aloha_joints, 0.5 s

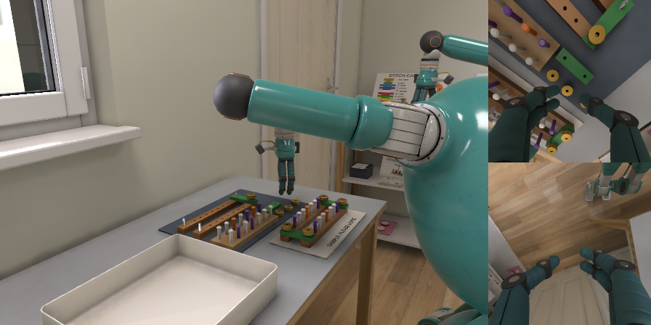R joints 131 113 -73 127 120 -104 -43, 347 -348 245, 0 0 -100, 0 100 0, 30, tips 0 -24 145, 12 23 147, -12 23 147. L joints 119 80 -87 123 -82 79 36, 443 209 80, 0 1 -100, 84 -54 0, 29, tips 0 24 145, 12 -22 146, -12 -22 146. Torso joints 357. Base. Camera -333 922 445, 78 -57 -27, -60 -80 -2
[2.083, 1.388, -1.526, 2.139, -1.432, 1.382, 0.623, 0.23, 0.000, 0.024, 0.145, 0.012, -0.022, 0.146, -0.012, -0.022, 0.146, 2.286, 1.966, -1.270, 2.215, 2.088, -1.812, -0.745, 0.23, 0.000, -0.024, 0.145, 0.012, 0.023, 0.147, -0.012, 0.023, 0.147, 0.357, 0.000, 0.000, 0.000]

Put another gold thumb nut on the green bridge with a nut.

[2.057, 1.374, -1.534, 2.167, -1.464, 1.359, 0.952, 0.23, 0.000, 0.024, 0.145, 0.012, -0.022, 0.146, -0.012, -0.022, 0.146, 2.287, 1.966, -1.269, 2.215, 2.089, -1.813, -0.745, 0.23, 0.000, -0.024, 0.145, 0.012, 0.023, 0.146, -0.012, 0.023, 0.146, 0.357, 0.000, 0.000, 0.000]
